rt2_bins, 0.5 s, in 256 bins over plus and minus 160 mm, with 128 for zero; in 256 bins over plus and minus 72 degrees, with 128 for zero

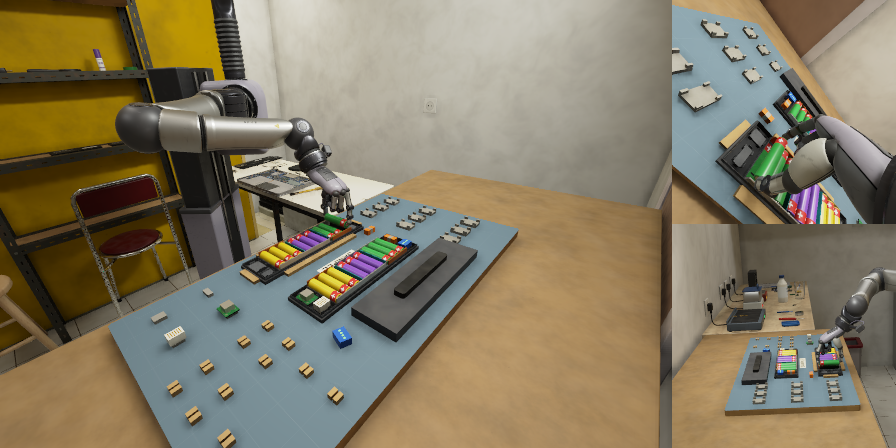R 368 -364 59, 0 1 -100, 77 -64 -1, 41, tips 13 3 105, 13 76 106, 5 38 53, -8 36 47. Base. Camera 420 -1004 350, -8 90 -44, 100 7 -4

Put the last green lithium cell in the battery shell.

0 128 128 123 128 128 128 174 128 128 128 128 128 128 128 128 128 128 128 128 128 128 128
